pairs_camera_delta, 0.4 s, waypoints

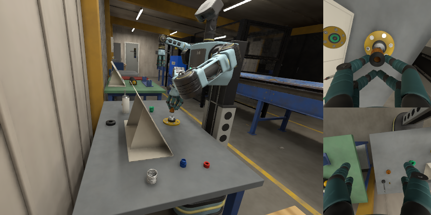R -9 -394 1347, -6 95 31, 19 32 -93, 112, tips 19 -66 131, 19 66 131, -19 66 131, -19 -66 131. L 82 1 934, -8 94 32, 79 -13 60, 24, tips 19 20 131, 19 -20 131, -19 -7 127, -19 7 127. Base. Camera 401, 6 -95 -31

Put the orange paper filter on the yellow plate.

R: position x=+0 y=+0 z=-1 rotation rx=+0.0 ry=+0.0 rz=+0.1 index index_x=+0 index_y=+0 index_z=+0 ring ring_x=+0 ring_y=+0 ring_z=+0 | L: position x=+4 y=+11 z=+10 rotation rx=+0.2 ry=+3.3 rz=+1.0 grip=-14 thumb thumb_x=+0 thumb_y=-10 thumb_z=-3 index index_x=+0 index_y=+17 index_z=-6 middle middle_x=+0 middle_y=+3 middle_z=-1 ring ring_x=+0 ring_y=-3 ring_z=-1 | base forward=+0 left=+0 turn_left=+0.0
